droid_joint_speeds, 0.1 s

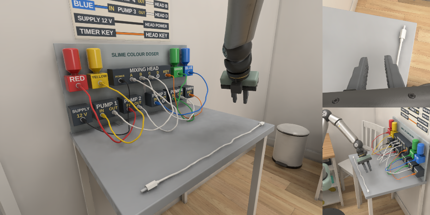R joints -54 38 -79 130 22 21 39, 442 -190 124, 18 -55 -81, -95 -30 -1, 25. Torso joints 433. Camera 127 422 287, 77 -58 -28, -61 -79 -4

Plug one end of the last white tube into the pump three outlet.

[0.62, 0.07, 0.23, 0.12, 0.14, -0.22, 0.04, 0.77, 0.000]
